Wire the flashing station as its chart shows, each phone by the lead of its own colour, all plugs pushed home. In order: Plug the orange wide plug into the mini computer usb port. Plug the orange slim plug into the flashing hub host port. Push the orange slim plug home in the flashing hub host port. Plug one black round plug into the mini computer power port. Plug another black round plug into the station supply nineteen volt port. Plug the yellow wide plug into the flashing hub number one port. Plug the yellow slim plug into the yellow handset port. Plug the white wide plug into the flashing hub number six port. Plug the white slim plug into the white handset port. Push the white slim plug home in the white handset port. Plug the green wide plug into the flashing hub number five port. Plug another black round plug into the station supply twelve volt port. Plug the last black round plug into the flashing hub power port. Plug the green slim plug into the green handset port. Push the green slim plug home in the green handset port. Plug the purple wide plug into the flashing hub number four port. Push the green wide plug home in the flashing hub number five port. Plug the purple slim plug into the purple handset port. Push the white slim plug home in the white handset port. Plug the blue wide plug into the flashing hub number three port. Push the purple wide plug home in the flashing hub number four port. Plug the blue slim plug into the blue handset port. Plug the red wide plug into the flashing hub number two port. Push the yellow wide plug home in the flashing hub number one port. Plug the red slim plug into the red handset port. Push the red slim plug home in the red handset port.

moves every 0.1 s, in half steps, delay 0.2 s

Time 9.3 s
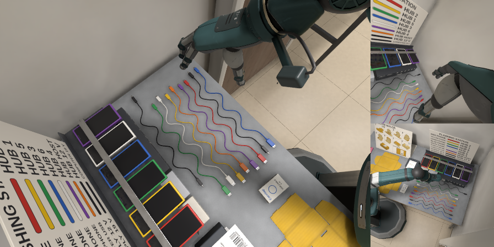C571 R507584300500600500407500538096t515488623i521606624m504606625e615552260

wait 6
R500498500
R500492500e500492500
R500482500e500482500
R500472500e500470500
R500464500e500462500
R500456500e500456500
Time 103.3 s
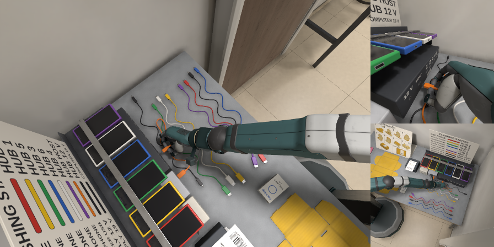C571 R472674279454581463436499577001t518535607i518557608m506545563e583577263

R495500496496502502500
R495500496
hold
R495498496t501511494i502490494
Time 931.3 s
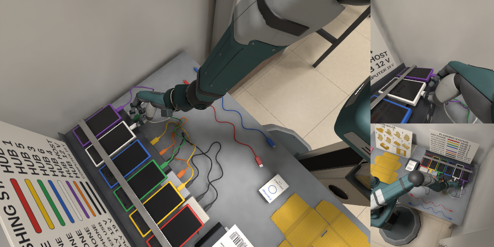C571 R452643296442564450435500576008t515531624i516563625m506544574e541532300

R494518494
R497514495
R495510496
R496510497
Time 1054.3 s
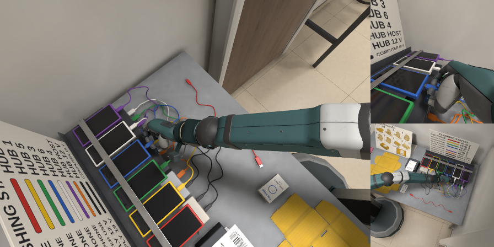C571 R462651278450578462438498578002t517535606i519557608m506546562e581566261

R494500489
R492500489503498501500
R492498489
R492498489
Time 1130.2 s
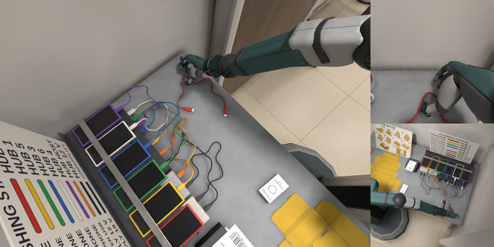C571 R486672353441579481468500595025t517519606i516574608m506544574e579569305

R510464476
hold
hold
hold
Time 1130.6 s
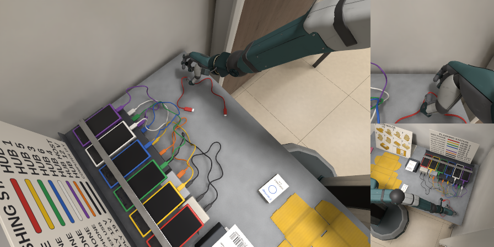C571 R489662347441579480467499594025t517519606i516574608m506544574e579554303

hold
hold
Rt500500501i500501502
Rt502496508i499507510
Rt502487515i498519516
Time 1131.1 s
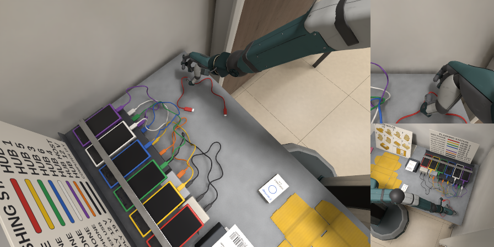C571 R489662347442579480467500594025t517519606i516574608m506544574e578554303

Rt498476516i499525514
Rt498474510i500520507
Rt498481503
Rt499491499i501505499
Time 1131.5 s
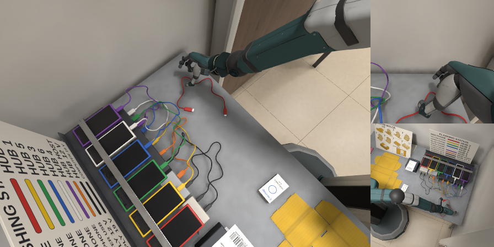C571 R489662347442579480467500594046t518507620i514593623m506544574e578554303

Rt499497499
hold
hold
R518454495509492495500t500510502i500491502
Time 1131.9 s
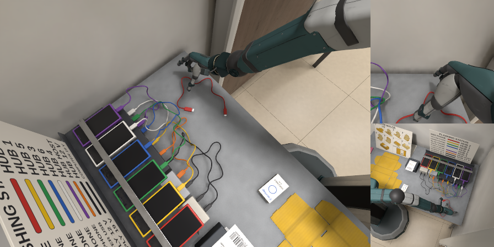C571 R489662347442579480467500594070t516489623i515605624m506544574e578554303

R537410489520484491500t500517502i500482502
R552388478527476487500t500516501
R554400466533472484500t500511500i500488500
R544428451536466482500t500509499i500490499
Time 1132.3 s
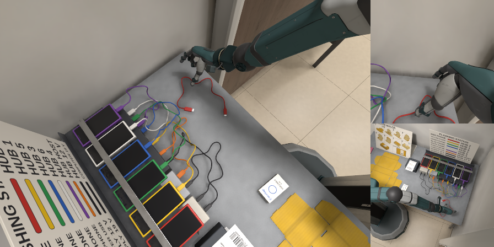C571 R494651346446582483460493591054t516499625i515593626m506544574e580544303

R531456440538462482500t500513500i500489500
R523480430538460482500t500513500i500488500
R517492427539458483500t500511500i500488500
R516498425537458484500t500509500i500489500
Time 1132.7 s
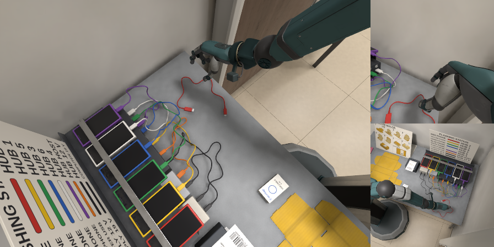C571 R503638337459591494438477575034t515513624i516579625m506544574e585524298

R513500424538460486500t500509500i500495500
R517500427538460486500t500498500i500499500
R520500428539460488500t500503499i500494499m500500499
R521500429539460488500t500503500i500498500m501500500
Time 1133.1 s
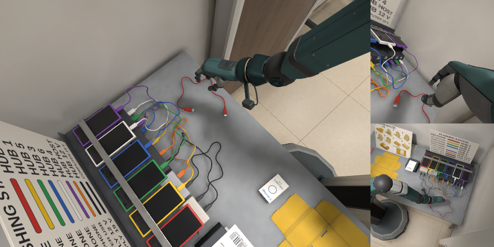C571 R507638322469595510417468546017t515524625i516569626m506543574e584519292

R526502431539460488500t500506499i500496499
R528502434540462490500t500509498i500494498m500500498
R533502436540462490500t500501500i500499500m500500501
R534502438541462491500t500503499i500496499m500500499
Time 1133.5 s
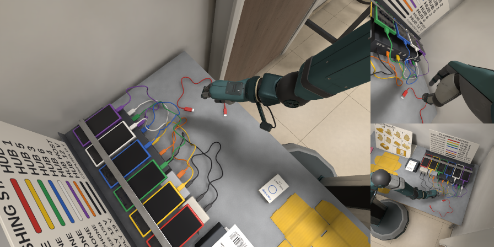C571 R511638311472592526407467516013t515526624i516566625m507543574e584516285

R535502440541462491500t499496501i499505501m500500502
R535504440542462493500t500498501
R536504441542462493500
R538506440543462495500i500501501
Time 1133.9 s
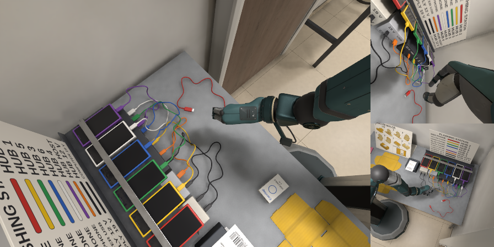C571 R519637298467583546406475477010t515529624i515564624m507543574e583514279

R538506440543462495500
R537506443544462497500
R535504447539466497500
R522502465524478498500
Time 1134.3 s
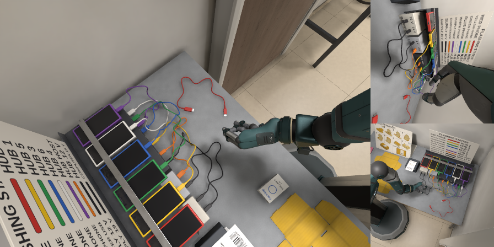C571 R526638286456568559416491447013t515527624i515567626m506543574e581514272

R508502486
R502502499503498501500
hold
R500500500500500500500
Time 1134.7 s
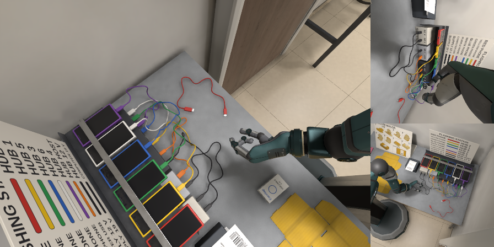C571 R530638281448559562423500436013t515527625i515567626m506543574e580515268

hold
B506500500
B515500500
B527500500
